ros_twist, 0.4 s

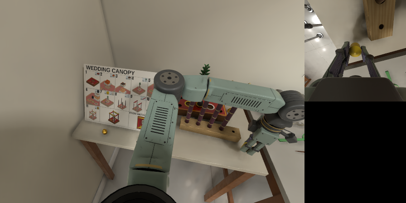R 398 -480 821, 0 0 -100, 70 -71 0, 31. Base. Head -14 44. Camera 235 -20 1346, 69 -18 -70, -25 -97 0

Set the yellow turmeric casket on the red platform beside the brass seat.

twist: {linear: {x: 0.138, y: -0.083, z: 0.156}, angular: {x: 0.00, y: 0.00, z: 0.00}}
gripper: {position: 0.025}
cmd_vel: {linear: {x: 0.000, y: 0.000}, angular: {z: 0.000}}
head: {pan: 0.00, tilt: 0.00}
